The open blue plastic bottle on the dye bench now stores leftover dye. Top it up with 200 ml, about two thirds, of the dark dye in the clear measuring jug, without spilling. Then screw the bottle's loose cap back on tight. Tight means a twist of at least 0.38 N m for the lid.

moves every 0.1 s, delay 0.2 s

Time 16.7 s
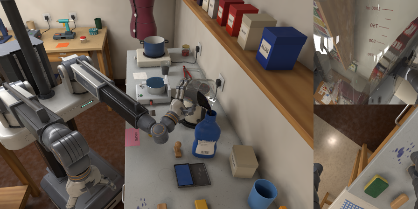C538 R452660331500600500570500572126t500425646i512574647m488574647e434605348 L541633437559472575548588495101t500556646i512438648m488439647e486649410

L499496501501500501500
hold
L500496501501500501500
Lt500464497i500529501
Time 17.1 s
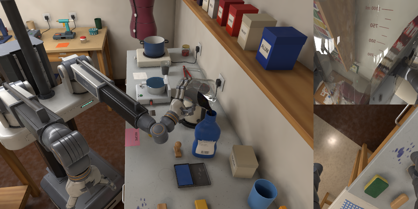C538 R452660331500600500570500572126t500425646i512574647m488574647e434605348 L541633437560471575546588497101t500556646i512438648m488439647e486649410

L499496501501500500500
L499497501502500500500
L499497501502500501500
L499497501
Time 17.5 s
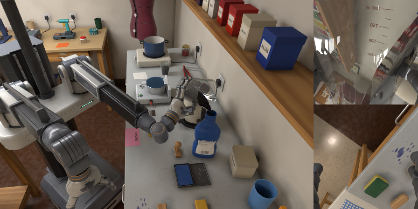C538 R452660331500600500570500572126t500425646i512574647m488574647e434605348 L541632437560470574546589499101t500556646i512438647m488439647e486649410

L499496500501500501500
hold
L500496501501500501500
L500496501501500501500
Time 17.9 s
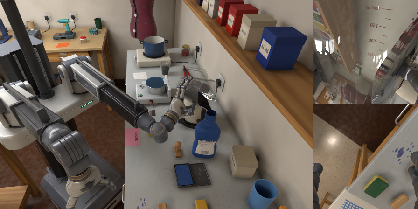C538 R452660331500600500570500572126t500425646i512574647m488574647e434605348 L541632437561470574544590500101t500556646i512438647m488439647e486649410

L499496501501500501500
L499497500
L499497500501500500500
hold
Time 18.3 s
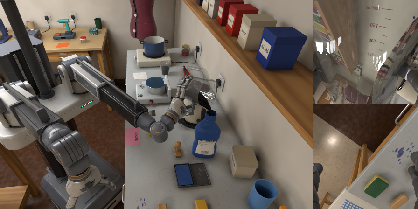C538 R452660331500600500570500572126t500425646i512574647m488574647e434605348 L541631437561470573543590501101t500556646i512438647m488439647e486648411

hold
L499500502498500499500
L499503502496500498500
L498505502494500496500
